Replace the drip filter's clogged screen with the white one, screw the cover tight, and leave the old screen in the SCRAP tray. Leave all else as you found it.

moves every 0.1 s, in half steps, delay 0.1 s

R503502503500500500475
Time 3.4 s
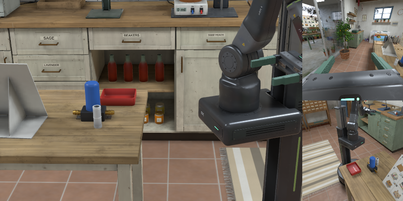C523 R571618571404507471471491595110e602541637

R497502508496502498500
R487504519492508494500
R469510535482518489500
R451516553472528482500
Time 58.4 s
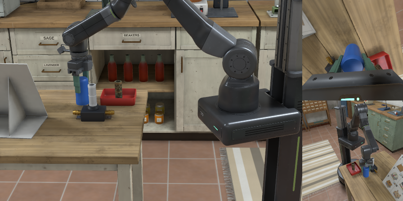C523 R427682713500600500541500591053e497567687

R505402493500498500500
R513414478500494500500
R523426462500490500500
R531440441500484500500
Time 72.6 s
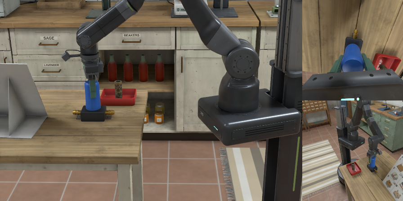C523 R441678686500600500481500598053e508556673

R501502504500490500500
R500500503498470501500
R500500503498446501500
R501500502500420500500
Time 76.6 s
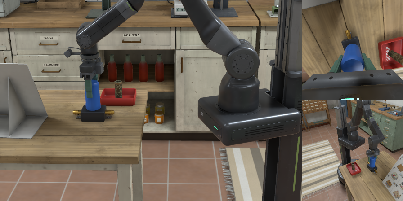C523 R441678686500600500523500597053e508556673

R501502504500500500490
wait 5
R501502504498526501500
R501502504498554501500
R501502504500580500500
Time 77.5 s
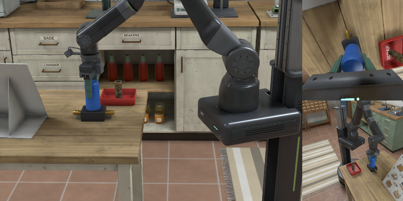C523 R441678686500600500530500595053e508556673

R501502504500600500500
R501502504498610501500
R501502504498612501500
R501502504500612500500
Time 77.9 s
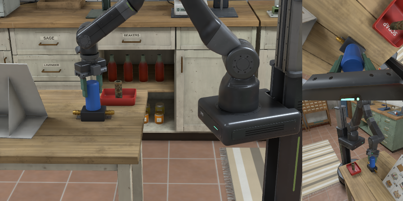C523 R441678686500600500584500555053e508556673

R501502504500614500500
R501502504500614500500
R501502504500612500500
R501502504500612500500
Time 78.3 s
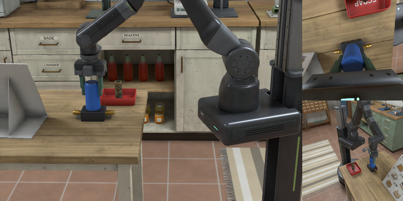C523 R441678686500600500597500474053e508556673

R501502504500612500500
R503502503500612500500
R503502503500612500500
R503502503500612500500
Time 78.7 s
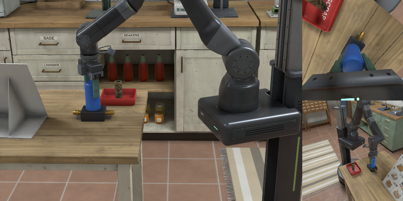C523 R440678686500600500546500411053e508556673

R503502503500610500500
R503502503500610500500
R503502503500612500500
R503502503500612500500
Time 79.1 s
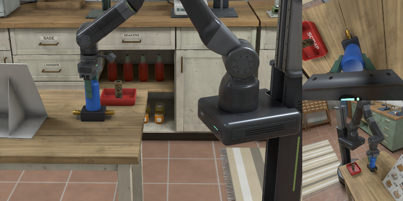C523 R440678686500600500466500406053e508556673

R503502503500610500500
R503502503500610500500
R503502503500612500500
R503502503500612500500
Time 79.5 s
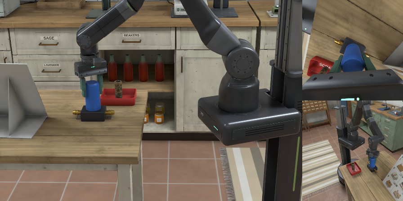C523 R441679686500600500408500462053e508556673

R503502503500612500500
R503502503500612500500
R503502503500610500500
R503502503500610500500
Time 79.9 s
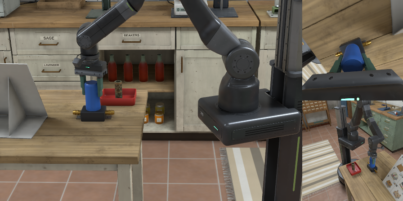C523 R441679686500600500415500552053e508556673

R503502503500608500500
R501502502500590500500
R501502502500568500515
R503502503500538500500
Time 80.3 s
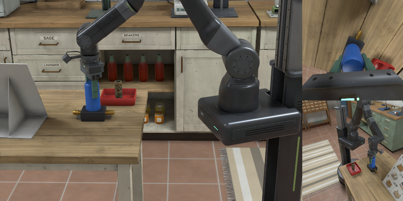C523 R441679686500600500465500594053e508556673

R501502504500510500500
hold
R500502503498492501500
R501502502498472501500
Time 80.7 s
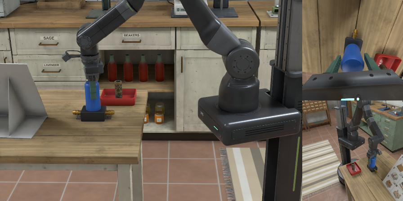C523 R441679686500600500480500598068e508556673

R501500502500450500500
R501500502500424500500
R501502504500406500500
R501502504500398500500
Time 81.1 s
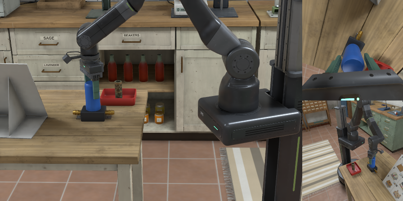C523 R441679686500600500447500585068e508556673

R503502503500396500500
R501502502500396500500
R500502503500396500500
R500502503500396500500
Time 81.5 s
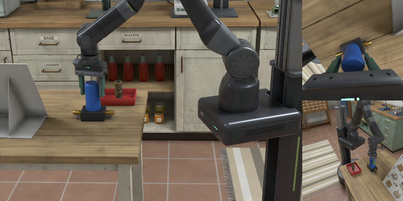C523 R441679686500600500403500524068e508556673

R503500503500396500500
R503500503500396500500
R503502503500398500500
R500502503500414500500
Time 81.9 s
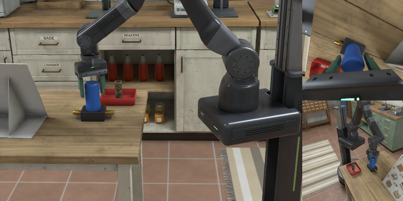C523 R441679686500600500414500449068e508556673

R500502503500436500500
R503502503500466500500
R503502503
hold
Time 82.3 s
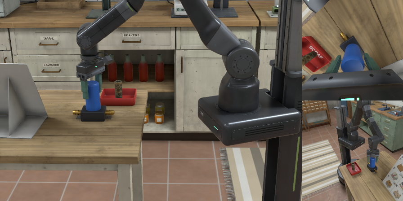C523 R441679686500600500448500415068e508556673

R500500503499500498460
R501500502499500498460
R503502503500500500460
R503502503
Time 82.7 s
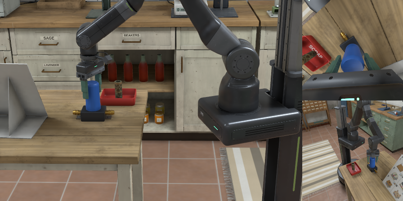C523 R440679686500600500448500414068e508556673

R501502504500500500460
R503502503500500500490
R503502503500500500490
R503502503500500500490
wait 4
R501502504500520500500
R501502504500542500500
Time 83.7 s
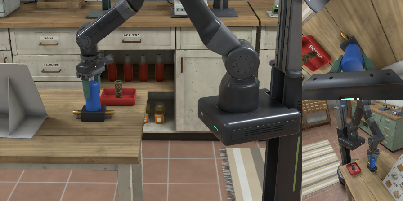C523 R441679686500600500448500414054e508556673

R501502504500562500500
R503502503500576500500
R503502503500580500500
R503502503500580500500
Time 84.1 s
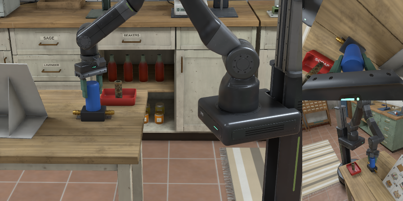C523 R441679686500600500417500444054e508556673

R503502503500582500500
R501502504500582500500
R501502504500582500500
R503502503500582500500
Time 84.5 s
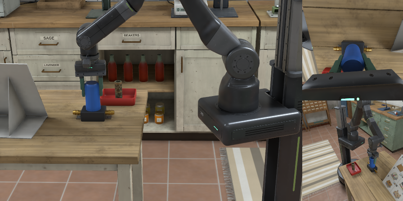C523 R441679686500600500400500500054e508556673

R503502503500582500500
R503502503500584500490
R503502503500572500490
R503500503500554500490
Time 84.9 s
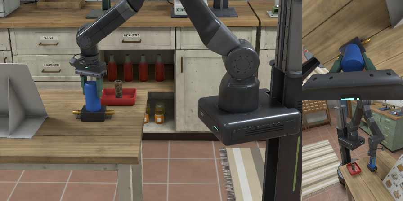C523 R441679686500600500416500555054e508556673

R501500502498532501500
R501500502498520501500
hold
hold
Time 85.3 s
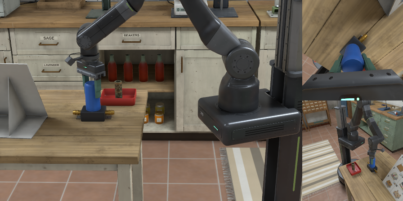C523 R441679686500600500429500571054e508556673

hold
hold
R501502502500510500531
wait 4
R501500504
hold
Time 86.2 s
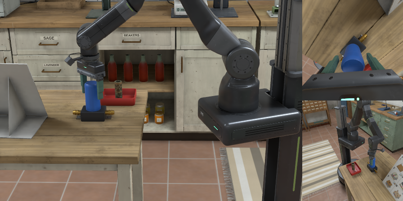C523 R441679686500600500431500573085e508556673

hold
R500494503
R501482502
R503458503
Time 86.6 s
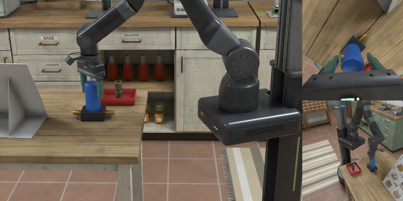C523 R441678686500600500432500574085e509555673

R503432503
R508420503500500506500
R517426501500500513500
R528440499501500520525
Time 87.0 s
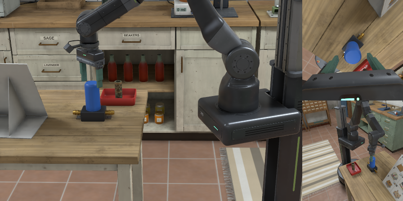C523 R441665686498600500432499574085e516550673

R537456497504500526500
R543464498505500533500
R547468496504500536500
R548470498503500534500
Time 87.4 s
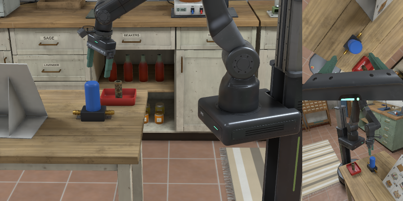C523 R448654685479598503434484574106e534540672

R544472499503500531500
R537478500502500527500
R527484501501500520500
R515492503501500510500
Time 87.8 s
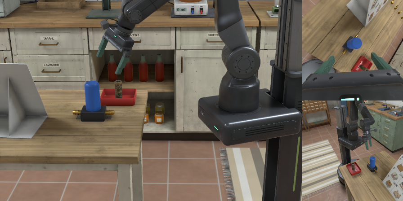C523 R458648684457590506440466573110e553534671

hold
hold
R500500506500500500500
hold
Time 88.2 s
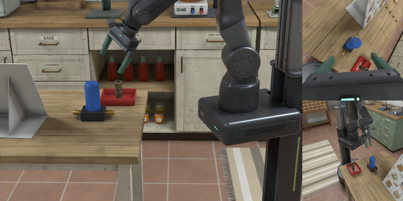C523 R459647684452588506442463573110e556534671

hold
R502502506
hold
hold
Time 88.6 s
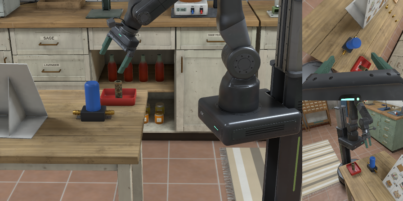C523 R459647684452588506442463573110e557533671

hold
hold
hold
hold
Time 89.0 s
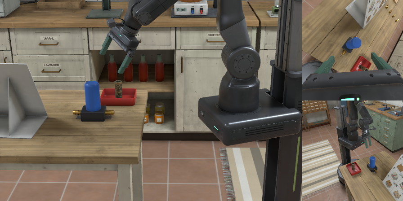C523 R460647684452588506442463573110e557533671

done
